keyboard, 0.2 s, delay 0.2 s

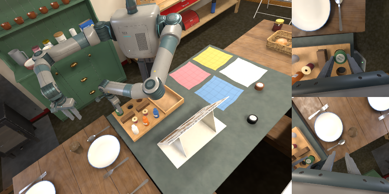R -608 767 564, 0 100 -1, -100 0 2, 41. L -387 915 699, 0 100 0, -66 0 75, 52. Base. Camera 985, -15 75 65, 98 19 0

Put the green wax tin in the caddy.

L> f3 w1 x4
